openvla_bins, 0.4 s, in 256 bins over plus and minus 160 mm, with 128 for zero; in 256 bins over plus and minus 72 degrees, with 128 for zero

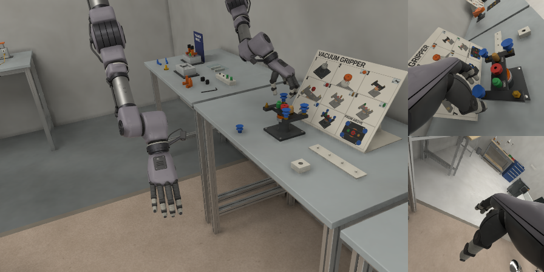R -90 181 973, 8 89 46, 23 43 -87, 96, tips 15 -12 123, 26 105 124, 5 106 125, -16 106 122, -40 102 103. L 323 -174 1376, 12 88 45, -78 -20 59, 54, tips 15 -12 124, 24 -81 125, 5 -81 125, -11 -40 65, -27 -38 58. Base. Camera 640, -8 -89 -46

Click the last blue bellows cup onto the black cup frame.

128 128 128 128 128 128 255 128 128 128 128 128 128 128 128 128 128 128 128 128 128 128 87 126 115 132 153 130 147 128 128 128 128 128 128 128 128 128 128 128 128 128 128 129 128 128 128
